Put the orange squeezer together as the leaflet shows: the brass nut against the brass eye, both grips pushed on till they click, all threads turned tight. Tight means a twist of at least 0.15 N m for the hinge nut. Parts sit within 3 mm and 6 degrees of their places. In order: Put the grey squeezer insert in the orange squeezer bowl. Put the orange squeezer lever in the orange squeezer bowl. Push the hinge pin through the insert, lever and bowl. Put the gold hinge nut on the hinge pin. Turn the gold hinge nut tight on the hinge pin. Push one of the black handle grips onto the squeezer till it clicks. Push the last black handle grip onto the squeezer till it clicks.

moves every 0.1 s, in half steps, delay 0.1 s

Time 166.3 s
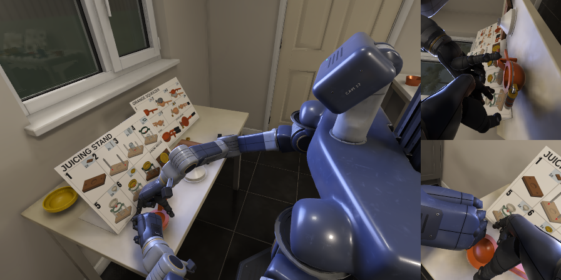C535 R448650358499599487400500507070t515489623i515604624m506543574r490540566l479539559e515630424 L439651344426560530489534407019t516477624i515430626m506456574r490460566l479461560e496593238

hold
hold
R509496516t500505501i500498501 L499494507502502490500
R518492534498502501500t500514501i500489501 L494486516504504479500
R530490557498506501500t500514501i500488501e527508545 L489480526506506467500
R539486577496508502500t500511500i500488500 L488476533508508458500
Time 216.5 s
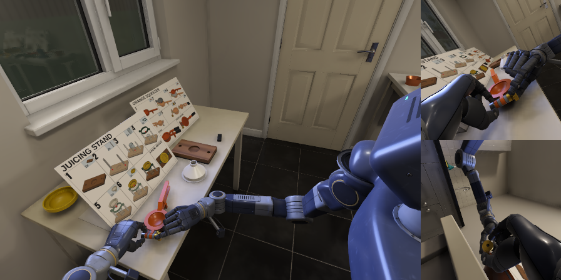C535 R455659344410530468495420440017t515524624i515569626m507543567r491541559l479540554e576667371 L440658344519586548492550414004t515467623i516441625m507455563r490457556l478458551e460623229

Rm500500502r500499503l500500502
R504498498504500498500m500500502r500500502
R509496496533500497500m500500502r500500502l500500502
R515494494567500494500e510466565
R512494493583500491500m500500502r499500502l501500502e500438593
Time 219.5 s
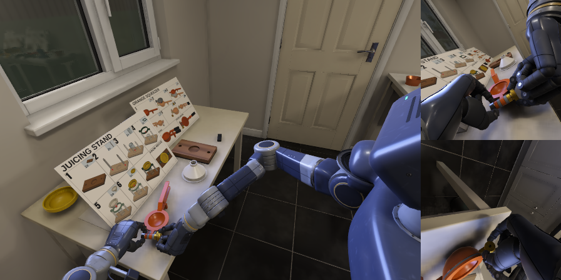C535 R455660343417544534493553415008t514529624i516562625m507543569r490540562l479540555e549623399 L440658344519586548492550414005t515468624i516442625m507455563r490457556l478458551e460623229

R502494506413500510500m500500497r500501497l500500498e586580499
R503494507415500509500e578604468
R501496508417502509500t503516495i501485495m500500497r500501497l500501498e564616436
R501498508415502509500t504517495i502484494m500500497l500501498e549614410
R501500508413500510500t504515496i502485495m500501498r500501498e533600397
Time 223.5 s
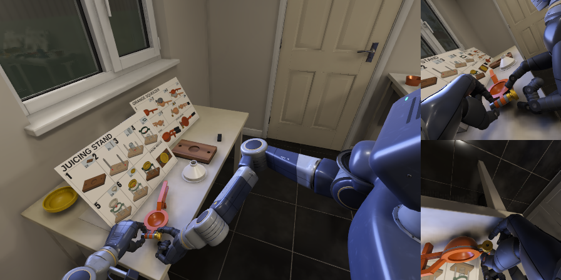C535 R455659342418524552496588453018t516524624i515570626m507544574r490540566l479539559e536615391 L440658344519586548492550414005t516468624i516442625m507455563r490457556l478458551e460623229

hold
Rt500502500i500497500
R500500500500498500500t500505500i500494500
hold
Rt499504500i500494500
Rt500501500i500498500
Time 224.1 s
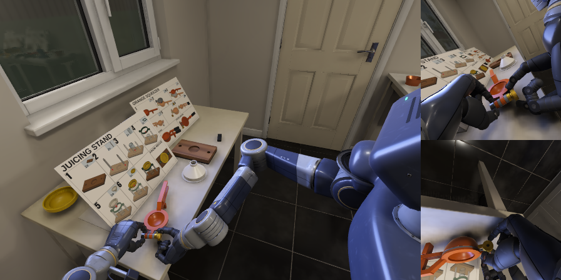C535 R455660342418524552496588453012t516527624i515565626m507544574r490540566l479539559e535615390 L440658344519586548492550414005t516468624i516442625m507455563r490457556l478458551e460623229

R503500501494500500500t500508498i501492498m500500499r500500499l500500499
R503498503463500505500t501515496i502486495m500500497r500500497l501500497
R504496505430500508500t502518494i503483493
R505494507414500508500i503484494m500500497r500500497l501501497
R502492506412500508500t503520494i502483494m500500497r500500497
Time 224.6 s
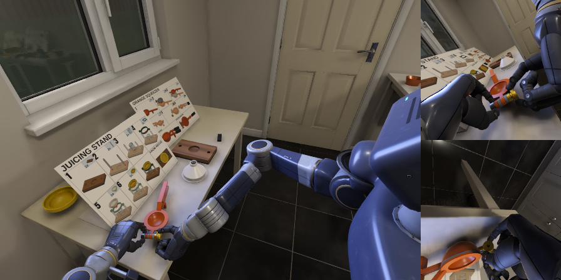C535 R455660342417535544494572431009t514528624i516562625m507544572r490540563l479539557e544621396 L440658344519586548492550414005t516468624i516442625m507455563r490457556l478458551e460623229

R502494506412500508500m500500497r500500497l500500498
R503496507412500508500t504519495m500500497r500500497l500500498e585576497
R501496508414500508500e577600466
R501498508417500509500i503483494m500500497r500501497l500501498e562612435
R501500508415500509500
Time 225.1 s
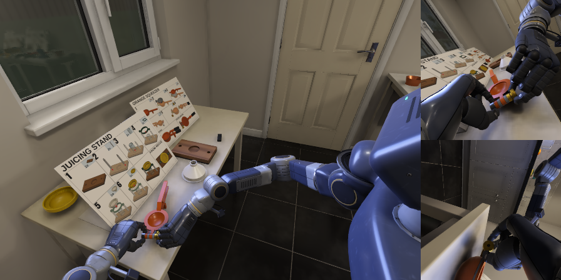C535 R455659343414551506491497400009t514529624i515563625m507544567r491540559l479540554e568643398 L440658344519586548492550414005t516468624i516442625m507455563r490457556l478458551e460623229

R501500508413500510500m500500497l500501498
R502504506413500510500t505518494i503482494m500500497r499501499
R502506506417500509500e504552416
R502504504446500505500
Rm500501500r500502499
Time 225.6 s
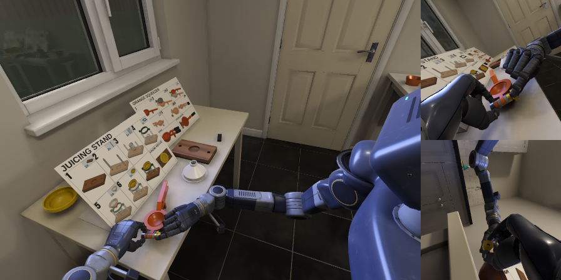C535 R455659344411534470494425434009t515530624i516563625m507544563r490541557l478541551e576666373 L440658344519586548492550414005t516468624i516442625m507455563r490457556l478458551e460623229

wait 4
R504498498
hold
hold
Rt503514496i502485495
R502498499t501505499i500494499
Rt500499500i500501500
Rt500498500i500502500
Rt500497500i500503500
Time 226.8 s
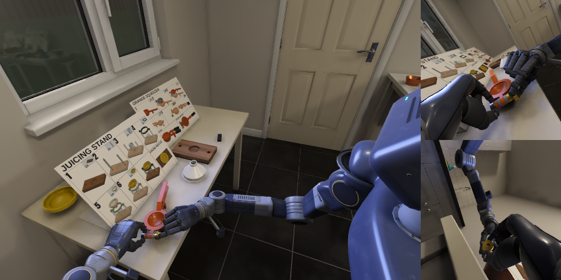C535 R455659344410530468494420440011t515528624i516564626m507545563r490543556l478541551e576667371 L440658344519586548492550414005t516468624i516442625m507455563r490457556l478458551e460623229

Rt500497500i500504500
Rt500497500
Rm500499504r500498504l500500502
Rm500500506r500499503l500499503
Ri499501500m499500506r500498507l501498506
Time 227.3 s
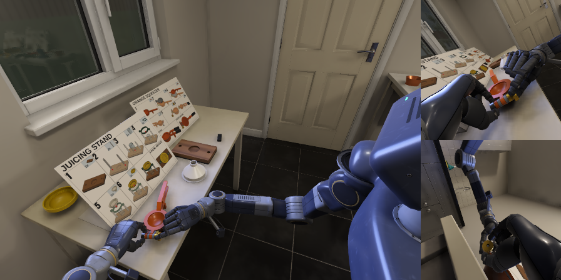C535 R455659344410530468494420440017t515524624i516569626m507545564r490542557l478541552e576667371 L440658344519586548492550414005t516468624i516442625m507455563r490457556l478458551e460623229

R504498498504500500500m499500506r500499505
R509496496533500497500m500499504r500500504l500500503
R517494493567500494500m500499504r500500502l500500502e511468563
R512494493583500491500m500500502r500500502l500500502e499442591
R506496493586500492500e480416604
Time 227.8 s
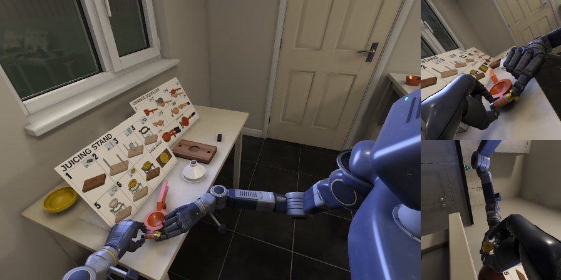C535 R456659343411540477493438421018t515524624i515570626m506544573r490541564l478540558e578664377 L440658344519586548492550414005t516468624i516442625m507455563r490457556l478458551e460623229

R503498492588500492500m500500501r500499501e460392606
R502500490588500492500
R501500491586498492500
R495500493586500492500
R491502495586502492500
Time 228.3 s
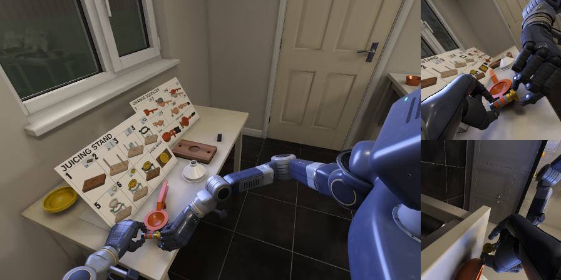C535 R457659342415550516492517402018t515524624i515570626m506543574r490540566l479539559e565636401 L440658344519586548492550414005t516468624i516442625m507455563r490457556l478458551e460623229

R491502495586502492500
R494502496588500492500
R499504498583500491500
R502502499552502495500
R502500499519502499500
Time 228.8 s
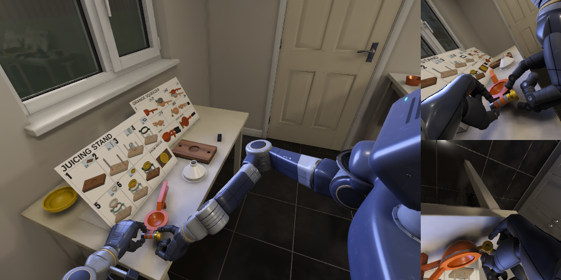C535 R455660342417528549496584446018t515524624i515570626m506543574r490540566l479539559e538618393 L440658344519586548492550414005t516468624i516442625m507455563r490457556l478458551e460623229

hold
hold
R503500501
hold
hold
R503500501
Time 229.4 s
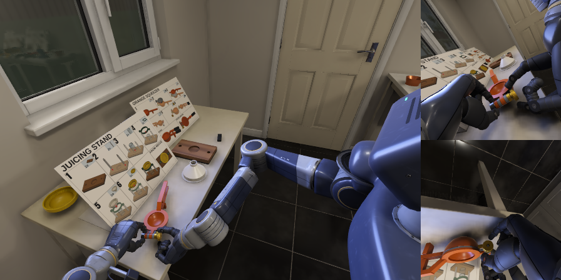C535 R455660342418524552496588453018t515524624i515570626m506543574r490540566l479539559e536617390 L440658344519586548492550414005t516468624i516442625m507455563r490457556l478458551e460623229

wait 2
R503498501t500503500i500495500
Rt500504500i500494500
R502498499501500502500t500504500i500493499
Rt500504500i500494499
Rt500501500i500499500
R503498501494500500500t501506498i501493498m500500499
